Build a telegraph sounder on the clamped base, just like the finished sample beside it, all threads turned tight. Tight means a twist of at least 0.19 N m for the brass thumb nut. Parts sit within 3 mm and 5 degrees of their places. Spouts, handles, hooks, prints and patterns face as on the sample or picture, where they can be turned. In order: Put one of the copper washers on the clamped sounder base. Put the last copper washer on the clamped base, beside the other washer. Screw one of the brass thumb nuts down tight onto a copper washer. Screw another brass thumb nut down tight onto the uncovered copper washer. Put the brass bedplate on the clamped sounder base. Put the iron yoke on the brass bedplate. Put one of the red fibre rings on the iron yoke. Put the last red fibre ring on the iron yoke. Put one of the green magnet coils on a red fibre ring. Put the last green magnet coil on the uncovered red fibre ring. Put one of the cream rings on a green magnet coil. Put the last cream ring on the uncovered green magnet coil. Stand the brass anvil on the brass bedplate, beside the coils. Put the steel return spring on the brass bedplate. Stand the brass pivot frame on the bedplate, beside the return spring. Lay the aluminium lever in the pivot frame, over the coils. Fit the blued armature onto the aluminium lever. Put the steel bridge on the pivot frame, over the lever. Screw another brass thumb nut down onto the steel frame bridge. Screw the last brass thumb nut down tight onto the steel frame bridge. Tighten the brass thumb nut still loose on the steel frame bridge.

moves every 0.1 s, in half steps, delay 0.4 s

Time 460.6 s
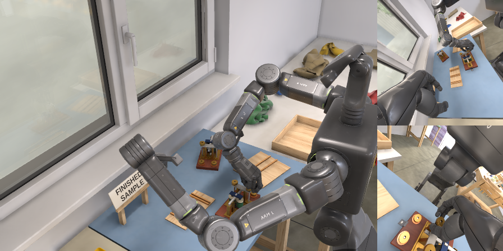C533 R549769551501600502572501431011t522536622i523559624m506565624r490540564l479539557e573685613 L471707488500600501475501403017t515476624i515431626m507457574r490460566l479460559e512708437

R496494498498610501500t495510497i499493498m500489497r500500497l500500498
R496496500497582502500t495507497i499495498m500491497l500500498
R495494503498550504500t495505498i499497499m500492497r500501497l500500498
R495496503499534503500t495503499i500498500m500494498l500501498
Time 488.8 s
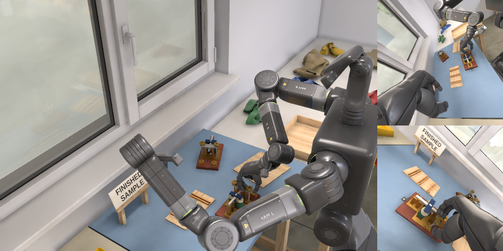C533 R548769549500600500405500531030t515524625i522574626m505564623r490540566l479539560e573690613 L471707488500600501475501403017t515476624i515431626m507457574r490460566l479460559e512708437

R503504501501500497500t500499500i500495500
Ri500495500
R505502504500504500500i500494500
R508502505500506500500i500494500
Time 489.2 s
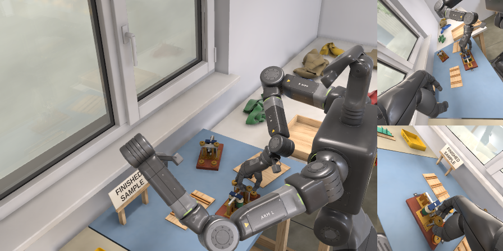C533 R548768549499600500401499513024t515527625i524566625m506565623r490540566l479539560e577691620 L471707489500600501475501403017t515476624i515431626m507457574r490460566l479460559e512708437

R508504505501510497500t500503499i500499500m500504502
R506504506501516497500t501513497i499497498m500499500r500500499l500500499
R506504506501522497500t502524493i498491496m500493499r500500497l501500498
R506504506502524499500t504532487i498486494m500488496l501500497
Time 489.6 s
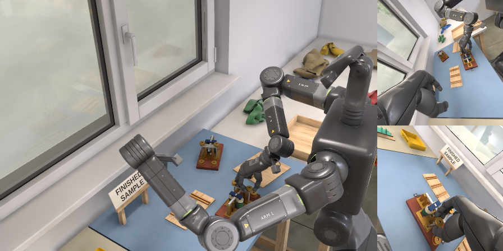C533 R548768549499600499401499516022t515526625i524560626m506566623r490540566l479539560e577692619 L471707488500600501475501403017t515476624i515431626m507457574r490460566l479460559e512708437

R506502506502526499500t503530488m500491497r500500497
R504502507502526499500t504530488i497487495m499490497r500500497l501500497
R504502507501524497500i497487495r500500497e488508484
R505502509501524497500r500500497l500501498
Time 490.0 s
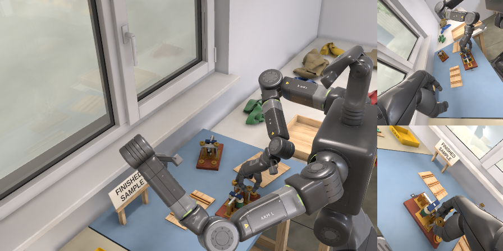C533 R548769549499600499404500529016t515530624i524558625m506563623r490540564l479539557e575694617 L471707488500600501475501403017t515476624i515431626m507457574r490460566l479460559e512708437

R506502510502526499500t507530488i498488495r500501497l500500498
R507502508502526499500
R507502508501526497500t507530488r500501497l500501498
R507502508501526497500
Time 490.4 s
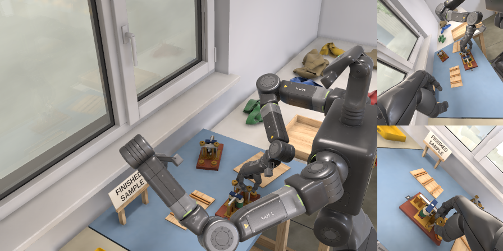C533 R548769548499600499410500544015t512530624i524556624m506563623r490540560l479539554e573696613 L471707488500600501475501403017t515476624i515431626m507457574r490460566l479460559e512708437

R507502508502524499500
R507502508502524499500r500501499l500501499
R507502508501524497500
R507502508501526497500e493512484
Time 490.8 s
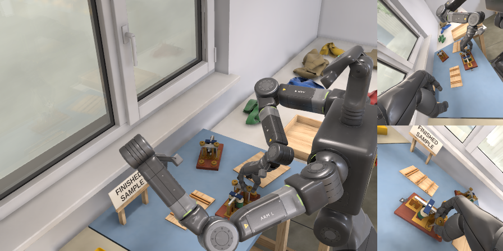C533 R548768549499600499420500560015t513531624i524557624m506563623r490541557l479540552e571700610 L471707488500600501475501403017t515476624i515431626m507457574r490460566l479460559e512708437

R510502508502520499500
R510502508
R510502508502504496500t508529488i497490496m500488496r499501499l500501500
hold
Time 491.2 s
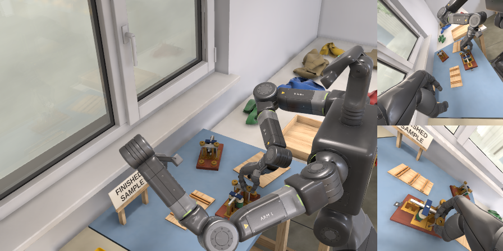C533 R547768549499600499431500572014t513531624i524556624m506564623r490542556l478541551e570703607 L471707488500600501475501403017t515476624i515431626m507457574r490460566l479460559e512708437

hold
Rt507527490
R510504508502500499500t503514496i499495498m500494498
Rt499500500i500501500m500499500
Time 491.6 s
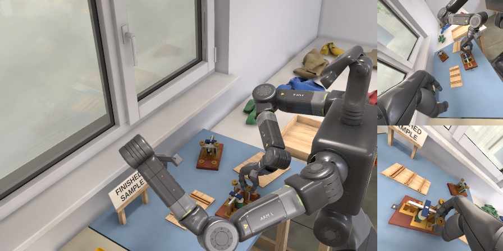C533 R547768548499600499433500575014t514532624i524556624m506564623r489543556l478542551e569703606 L471707488500600501475501403017t515476624i515431626m507457574r490460566l479460559e512708437

R510502508501500497500t500499500m500501500
R510502508502498496500t500499500i500502500m500502501
Rt501499499i500503500m500503500
R510502508502496499500t500498500i500504501m500504501
R510502508502484499500t501494500i500512501m500509502r500499502l500500502
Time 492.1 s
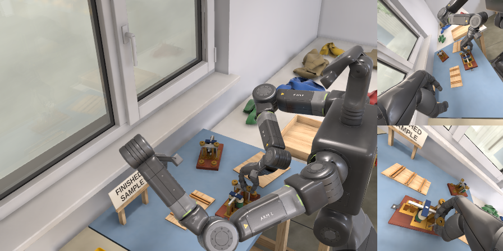C533 R547769549498600499433500574016t513530624i525556624m506564623r489543556l478542551e569703607 L471707488500600501475501403017t515476624i515431626m507457574r490460566l479460559e512708437

R510502508502472499500t501495500i500515501m500511503r501498506l501498505
R508502509503470498500i500515501m500513504r500499504l501498506
R505502509502466496500i498511501m501513504r500499502l500499503
R505502509501444497500t501500501i497506501m501512504r500498503l500500502e523464540
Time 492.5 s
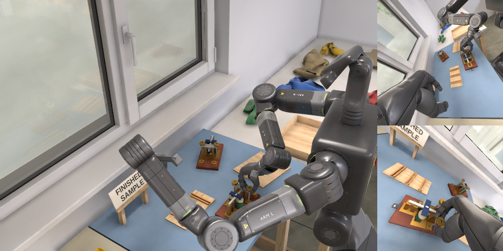C533 R547769549499600499431500572020t513527624i525559624m506566622r489543556l478542551e570702608 L471707488500600501475501403017t515476624i515431626m507457574r490460566l479460559e512708437

R506504506501424497500t501503501i498500500m501504503r500499506l501499503e534452554
R508504505502434499500t501505500i500495500m500499502r500500505l501499503e532462546
R507504503499456498500t500506500m500497502e526478531
R505506501499478498500t500501500i501495500m500497501
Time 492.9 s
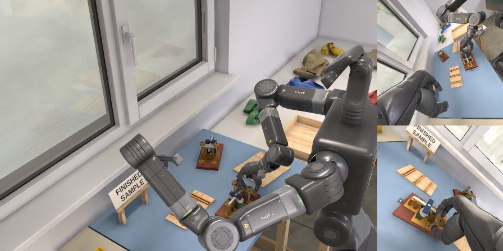C533 R548768549499600500415500553036t514523624i524576626m506572624r490541561l478540556e573697613 L471707488500600501475501403017t515476624i515431626m507457574r490460566l479460559e512708437

Ri501494500m501497501
R508506502501500497500i500494500m501497501
R509506504501502497500i500494500m501497501
R509506504501504497500t500501500i500494500m500497501
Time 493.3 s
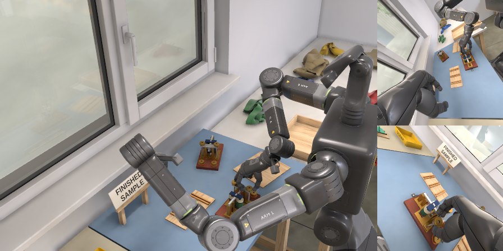C533 R548768549499600500401499515030t515526625i523572626m506570624r490540566l479539559e578691620 L471707489500600501475501403017t515476624i515431626m507457574r490460566l479460559e512707437

R509506504501508497500i500494500m500497501
R509506504500514496500i500494500m500497501
R509506504500520496500i500495500m500496501
R509506504501524497500
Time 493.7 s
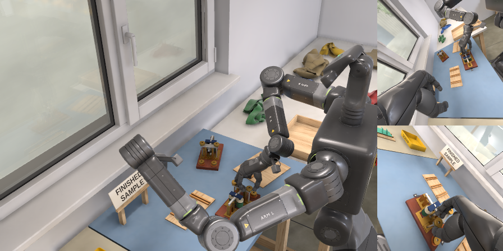C533 R547768549498600500401499514026t515525625i524564626m507566624r490540566l479539559e577691620 L471707488500600501475501403017t515476624i515431626m507457574r490460566l479460559e512707437

R511506503501524497500m500497501
R511506503501524497500m500497501
R511506503501524497500m500496500
R512506505501524497500t501511498i499495498m499498499r500500499e487514482
